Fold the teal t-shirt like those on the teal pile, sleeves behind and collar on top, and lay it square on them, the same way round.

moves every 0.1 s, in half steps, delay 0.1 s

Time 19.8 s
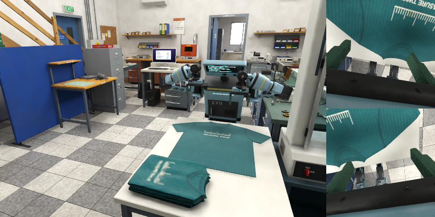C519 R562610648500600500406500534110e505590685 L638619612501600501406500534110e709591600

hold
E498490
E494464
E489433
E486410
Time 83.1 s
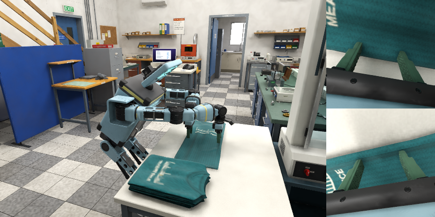C519 R595669573505600497466499406070e519613552 L546669591500600501466501406070e562614666

hold
L500500500
hold
R497502503 L500502500
R497506510 L500506500
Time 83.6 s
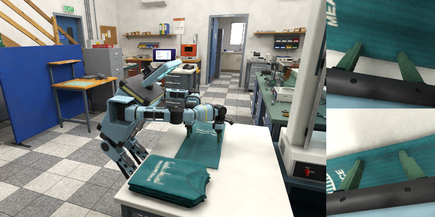C519 R596669573506600497466499406070e519613551 L546669591500600501466500406070e563614666

R497510510 L501508502
R498510505 L501508502
R500508500 L500508500
R502508499 L500508500
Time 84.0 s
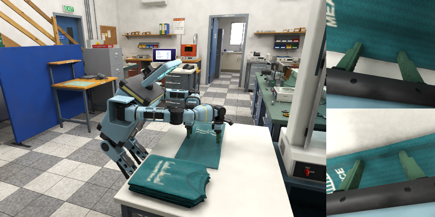C519 R595671575506600497466499406070e518614551 L546670592500600500466500406070e563615667

R501508502 L500510500
R500508500 L500510500
R500508500 L500508500
R500508500 L500508500
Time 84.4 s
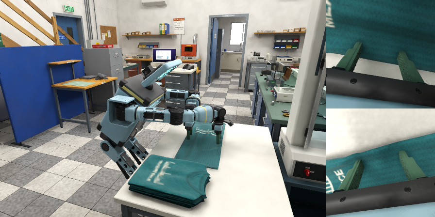C519 R595672575506600497466499406070e518615551 L546672592500600500466500406070e562616667

L500510500
R500508500 L500510500
hold
R500508500
hold
R500510500
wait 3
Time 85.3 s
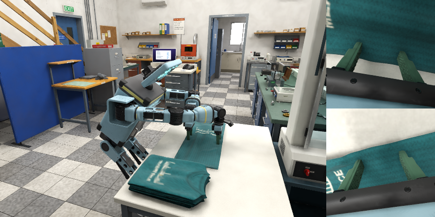C519 R595673575506600497466500406070e518615551 L546673592500600500466500406070e562616667

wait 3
R500508500499500503497 L500508500500500500497
hold
R500510500500500500497 L501508502501500502497
R499510498
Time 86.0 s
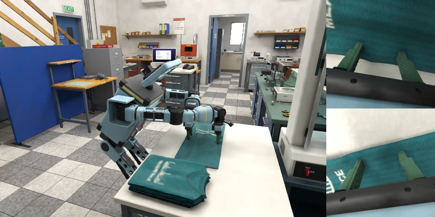C519 R595673575506600497466500406065e519615553 L546673592500600500466500406065e562616667

R499510496498500501497 L500508500500500500497
R499510498499500503500
R499510498499500503497 L501510502500500500497
hold
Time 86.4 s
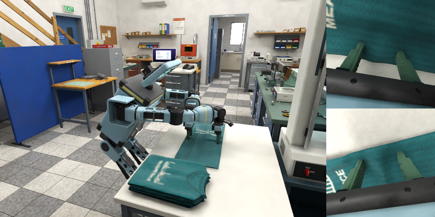C519 R595673575506600498466500406060e519615552 L546673592500600500466500406060e562616667

R499510498500500500497 L500508500501500502497
hold
R499510498498500501497 L500508500500500500497
hold
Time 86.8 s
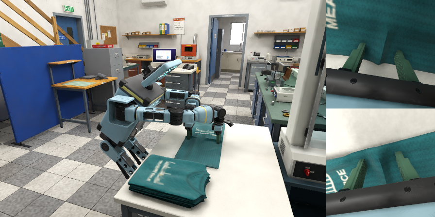C519 R595673575506600498466500406055e518615551 L546673592500600500466500406055e562616667

R499510498499500503497 L503510501500500500497
hold
R500510500500500500497 L500508500503500501497
hold
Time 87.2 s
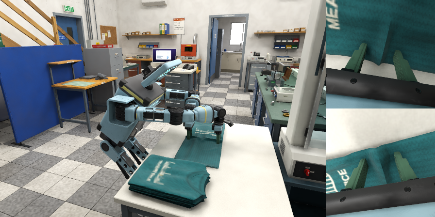C519 R595673575506600497466500406050e519615552 L546673592500600500466500406050e562616667

R501510497501500502497 L500508500500500500497
R501510497499500503500
R499510498498500501497 L503510501500500500497
hold
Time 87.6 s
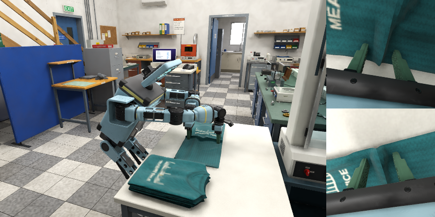C519 R595673575506600497466500406044e519615552 L546673592501600500466500406045e562616666

R499510498500500500497 L501508502501500502497
hold
R499510498499500503497 L503510501500500500497
hold
